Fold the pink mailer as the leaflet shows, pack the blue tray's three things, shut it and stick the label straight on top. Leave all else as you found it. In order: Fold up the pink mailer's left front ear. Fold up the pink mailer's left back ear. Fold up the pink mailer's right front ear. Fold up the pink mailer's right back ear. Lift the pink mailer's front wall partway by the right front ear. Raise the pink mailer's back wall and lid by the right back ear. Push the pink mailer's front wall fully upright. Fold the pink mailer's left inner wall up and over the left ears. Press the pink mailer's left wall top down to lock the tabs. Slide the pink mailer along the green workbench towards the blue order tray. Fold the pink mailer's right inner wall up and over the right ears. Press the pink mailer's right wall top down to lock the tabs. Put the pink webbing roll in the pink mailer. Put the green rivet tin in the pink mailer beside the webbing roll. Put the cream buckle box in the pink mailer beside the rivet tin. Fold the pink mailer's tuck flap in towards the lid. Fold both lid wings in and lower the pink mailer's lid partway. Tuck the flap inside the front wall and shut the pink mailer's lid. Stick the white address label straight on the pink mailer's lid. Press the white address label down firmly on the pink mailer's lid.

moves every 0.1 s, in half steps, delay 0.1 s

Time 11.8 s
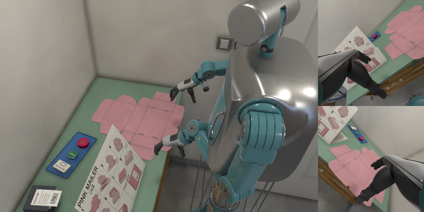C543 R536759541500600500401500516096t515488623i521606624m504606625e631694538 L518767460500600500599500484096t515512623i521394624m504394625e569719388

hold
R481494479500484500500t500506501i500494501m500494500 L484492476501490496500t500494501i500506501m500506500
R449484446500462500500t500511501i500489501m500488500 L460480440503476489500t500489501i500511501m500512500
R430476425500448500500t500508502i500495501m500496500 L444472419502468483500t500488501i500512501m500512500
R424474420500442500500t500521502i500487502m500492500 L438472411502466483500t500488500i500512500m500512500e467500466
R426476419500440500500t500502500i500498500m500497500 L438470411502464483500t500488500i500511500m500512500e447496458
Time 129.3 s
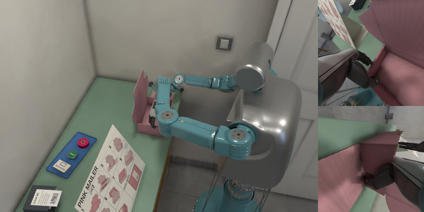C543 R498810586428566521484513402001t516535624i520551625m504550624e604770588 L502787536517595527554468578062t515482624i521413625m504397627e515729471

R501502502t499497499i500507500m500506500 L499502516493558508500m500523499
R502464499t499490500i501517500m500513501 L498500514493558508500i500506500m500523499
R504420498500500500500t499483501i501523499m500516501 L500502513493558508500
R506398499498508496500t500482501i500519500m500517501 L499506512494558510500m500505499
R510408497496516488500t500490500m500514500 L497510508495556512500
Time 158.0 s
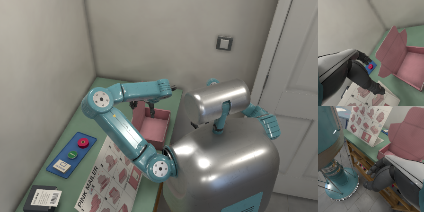C543 R562781514525587458404517478022t515528624i521566625m504565625e631763513 L487736495497600502581504442088t516505624i521402625m504402625e451672438

R537502509517458551500e535518469
R535500510520460550500e533516468
R535500510523462549500e530514470
R533500510524466545500e530510470
R531498509525470543500e530508471
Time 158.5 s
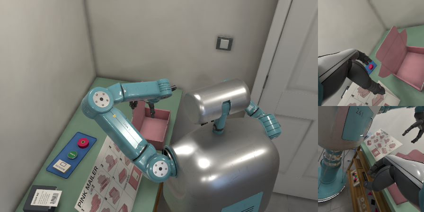C543 R571782517489597479423479439022t515528624i521566625m504565625e643768502 L487736495497600502581504442088t516505624i521402625m504402625e451672438

R530496511527474540500
R528496510527476538500
R525494508526478535500
R523494508526480531500
R521494507523482527500
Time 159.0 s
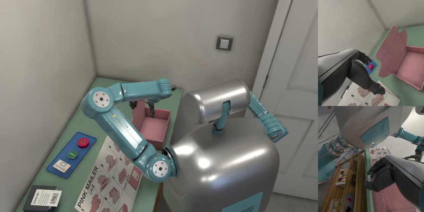C543 R577780520460592495447472420022t515528624i521566625m504565625e649770497 L487736495497600502581504442088t516505624i521402625m504402625e451672438

R517494505520484524500e520496484
R515492504519488521500
R514492504517490516500
R510494502514492513500
R507496503511494509500
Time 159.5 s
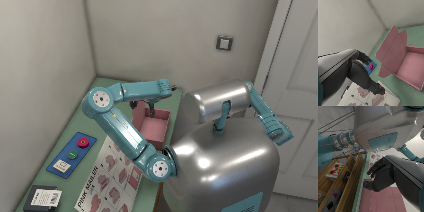C543 R581778522441581505464479409022t515528624i521566625m504565625e653769492 L487736495497600502581504442088t516505624i521402625m504402625e451672438

R506498502506496507500e509496495
R504500500503498503500
hold
hold
L453502504
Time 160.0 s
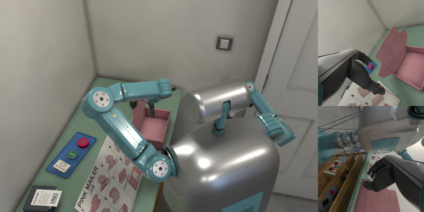C543 R582777522437577507468482407022t515528624i521566625m504565625e655769491 L487736495497600502581504442088t516505624i521402625m504402625e451672438

L407502508
R496498500 L385502509502500501500
L387502510e452538440
L389502509501498503500e461536444
L389502509e466536448
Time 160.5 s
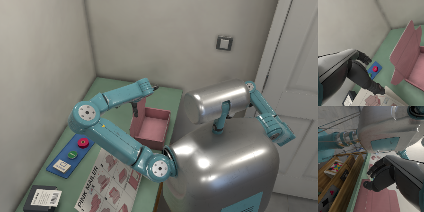C543 R582777523437577507468482407022t515528624i521566625m504565625e654769491 L462736497497600503581504442088t516505624i521402625m504402625e438682423

R500500500 L389502511501500503500
L389504511503500503500
L391512510
L395522512
L409548515498500499500e489528491
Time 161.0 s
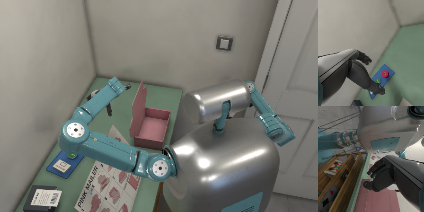C543 R582777523437577507468482407022t515528624i521566625m504565625e654769491 L432738500495600503582506443088t516505624i521402625m504402625e431692413

L425572518497500497500
L444590519497500497500e488544512
L457600519498500495500
L462606518498500495500
L464606519498500495500
